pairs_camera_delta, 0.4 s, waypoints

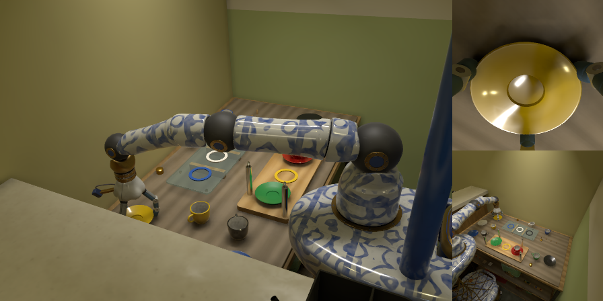R -275 202 1235, 7 85 53, 26 -53 81, 101, tips 0 -62 147, 49 28 147, -49 28 147. Base. Camera 839, -7 -84 -53

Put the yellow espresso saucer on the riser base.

position x=+1 y=-19 z=-12 rotation rx=-0.6 ry=+0.1 rz=-0.2 grip=-15 thumb thumb_x=+0 thumb_y=+3 thumb_z=+0 index index_x=-4 index_y=-3 index_z=+0 middle middle_x=+4 middle_y=-3 middle_z=+0 | base forward=+0 left=+0 turn_left=+0.0
